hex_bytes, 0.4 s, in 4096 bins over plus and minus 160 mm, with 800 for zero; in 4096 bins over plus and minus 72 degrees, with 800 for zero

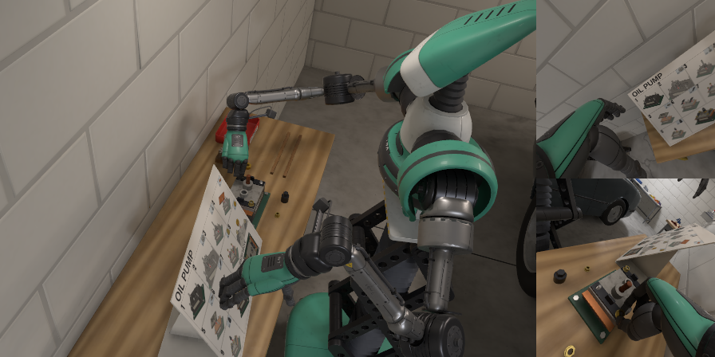R 24 1047 1170, 0 100 0, 7 0 -100, 0, tips 16 35 124, 16 56 124, 6 44 71, -10 40 63, -22 39 57. L 67 790 554, 0 100 0, 100 0 -9, 96, tips 15 12 123, 21 -106 124, 4 -106 125, -13 -107 122, -28 -104 102. Base. Camera 1132, 7 67 74, 99 -11 0

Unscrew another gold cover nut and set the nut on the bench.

7F87EF8027FF7F8A6BF2F8037E580680480F800800800800800800800800800800800800800800800800000800800800800800800800800800800800800800800800800800800
